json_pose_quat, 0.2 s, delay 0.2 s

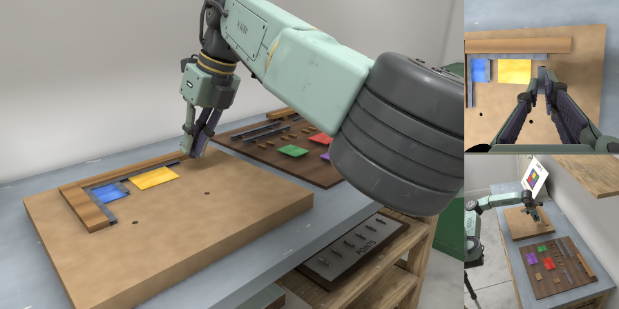R 688 287 88, 31 19 -93, 4 -98 -19, 11. Base. Camera 174 593 313, 73 -57 -39, -62 -78 -3
{"arm": {"position": [0.688, 0.287, 0.088], "rotation": [0.097, -0.983, -0.004, -0.159], "gripper": 0.011}, "base": [0.000, 0.000, 0.000]}

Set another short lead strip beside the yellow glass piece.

{"arm": {"position": [0.692, 0.289, 0.084], "rotation": [0.081, -0.988, -0.004, -0.131], "gripper": 0.000}}
